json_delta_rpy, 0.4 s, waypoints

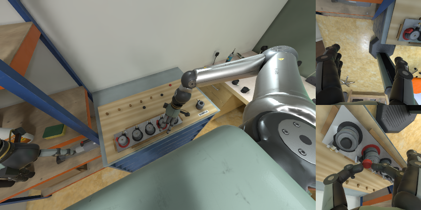R 385 -224 954, 10 22 -97, -77 64 6, 16, tips 0 -20 129, 23 91 138, 0 14 130, -23 91 138. L 348 313 1105, 0 0 -100, 0 -100 0, 126, tips 0 76 145, 23 -74 147, 0 -74 147, -23 -74 147. Base. Camera 120 -31 1550, 52 -25 -81, -43 -90 0

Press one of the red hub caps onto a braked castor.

{"right": {"position": {"x": 2.9, "y": 30.0, "z": -2.1}, "rotation": {"roll": 0.2, "pitch": -0.1, "yaw": 0.0}, "grip": 0.01, "thumb": {"thumb_x": 0.0, "thumb_y": 2.2, "thumb_z": -1.1}, "index": {"index_x": 0.0, "index_y": 0.1, "index_z": -0.1}, "middle": {"middle_x": 0.0, "middle_y": -2.8, "middle_z": -1.0}, "ring": {"ring_x": 0.0, "ring_y": 0.3, "ring_z": 0.7}}, "left": {"position": {"x": -0.2, "y": -0.2, "z": 0.1}, "rotation": {"roll": -0.1, "pitch": -0.1, "yaw": 0.0}}, "base": {"forward": -0.3, "left": 0.0, "turn_left": 0.0}}
